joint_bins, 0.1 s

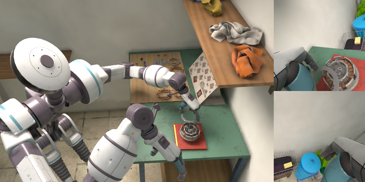R joints 108 14 -58 105 52 -114 70, 687 100 458, 0 0 -100, 100 0 0, 119, tips 21 -14 152, 30 130 154, 6 130 155. L joints -5 54 40 118 58 -73 8, 499 618 139, 0 1 -100, -99 -11 0, 69, tips 22 3 154, 21 -117 155, 8 -56 78. Torso joints 474. Base. Camera 959 -336 1351, -50 52 -69, 75 66 -4

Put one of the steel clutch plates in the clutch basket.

128 128 128 128 128 128 128 255 128 128 128 128 128 128 128 128 128 133 132 118 127 129 132 128 115 128 128 128 128 128 128 128 128 128 128 128 128 128
